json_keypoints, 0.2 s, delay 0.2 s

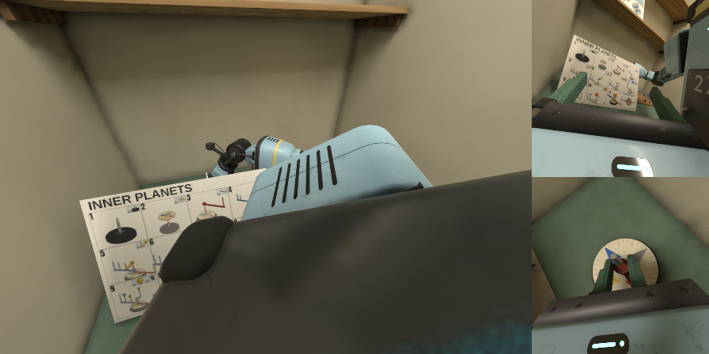R 450 -631 82, 67 2 -74, 4 -100 1, 25. L 290 -2 180, 15 -94 29, -98 -10 18, 110. Base. Head -80 37. Camera 119 -86 551, 14 -79 -60, -98 -18 0
{"right": {"points": [369.4, -633.2, 171.6, 448.8, -608.6, 82.1, 450.6, -654.0, 82.7]}, "left": {"points": [271.2, 111.7, 145.4, 226.0, -8.4, 191.7, 353.2, 5.2, 168.9]}, "base": [0.0, 0.0, 0.000], "head": [-1.390, 0.637]}

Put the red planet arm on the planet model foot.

{"right": {"points": [368.9, -632.9, 155.0, 448.2, -620.3, 65.3, 449.2, -640.5, 65.5]}, "left": {"points": [271.2, 111.7, 145.6, 225.9, -8.4, 192.0, 353.2, 5.2, 169.2]}, "base": [-0.2, -0.1, 0.000]}
